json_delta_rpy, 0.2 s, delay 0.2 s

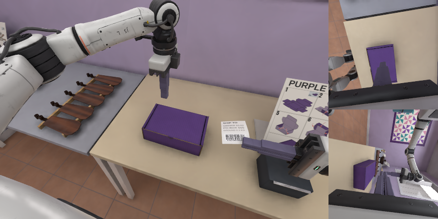R 450 -103 190, 2 99 -12, 1 12 99, 0. L 547 185 206, 3 0 -100, 100 3 3, 0. Base. Camera 145 29 566, 65 25 -71, 36 -93 0

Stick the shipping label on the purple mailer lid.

{"right": {"position": {"x": 9.4, "y": 54.3, "z": -4.5}, "rotation": {"roll": -0.3, "pitch": -0.2, "yaw": -1.7}}, "left": {"position": {"x": 7.5, "y": -4.7, "z": -5.4}}}
